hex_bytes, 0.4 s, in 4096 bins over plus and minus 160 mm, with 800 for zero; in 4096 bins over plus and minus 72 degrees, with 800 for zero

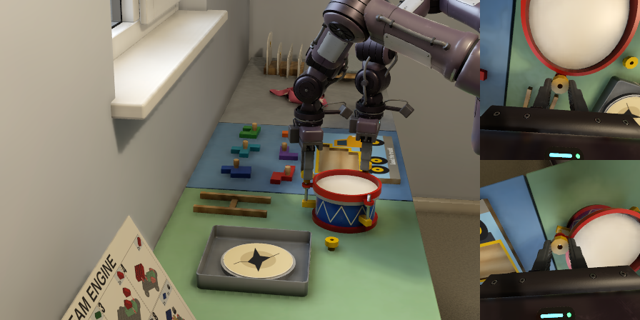R 314 629 1610, 0 100 0, -28 0 -96, 27. L 164 628 1545, 0 100 0, 9 0 -100, 27. Base. Camera 745, 0 36 93, 100 -1 0

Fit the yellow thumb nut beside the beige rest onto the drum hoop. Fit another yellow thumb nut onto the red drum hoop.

7FF7FA802802800D25FFF8077FE8027FA7FCD3FFFA800800800
